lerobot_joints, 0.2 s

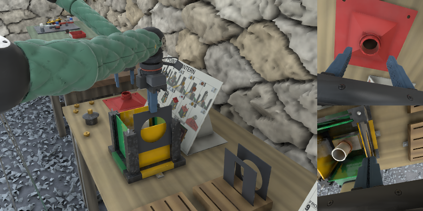R joints 33 71 -50 116 69 -84 41, 607 -452 245, -1 0 -100, -2 -100 0, 2. L joints 73 35 -107 96 -109 65 -23, 726 122 113, 0 0 -100, 100 -1 0, 68. Torso joints 887. Camera 250 -1220 660, 40 81 -43, 89 -46 -4
{"right_j1.pos": 32.7, "right_j2.pos": 70.8, "right_j3.pos": -49.7, "right_j4.pos": 116.4, "right_j5.pos": 68.7, "right_j6.pos": -84.1, "right_j7.pos": 41.3, "right_grip.pos": 2, "left_j1.pos": 73.4, "left_j2.pos": 35.2, "left_j3.pos": -107.3, "left_j4.pos": 96.4, "left_j5.pos": -108.7, "left_j6.pos": 65.4, "left_j7.pos": -23.0, "left_grip.pos": 61, "t1.pos": 886.5}

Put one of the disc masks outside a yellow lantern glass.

{"right_j1.pos": 30.7, "right_j2.pos": 69.5, "right_j3.pos": -50.8, "right_j4.pos": 114.5, "right_j5.pos": 66.1, "right_j6.pos": -81.7, "right_j7.pos": 40.9, "right_grip.pos": 0, "left_j1.pos": 73.4, "left_j2.pos": 35.2, "left_j3.pos": -107.3, "left_j4.pos": 96.5, "left_j5.pos": -108.7, "left_j6.pos": 65.4, "left_j7.pos": -23.0, "left_grip.pos": 61, "t1.pos": 886.6}
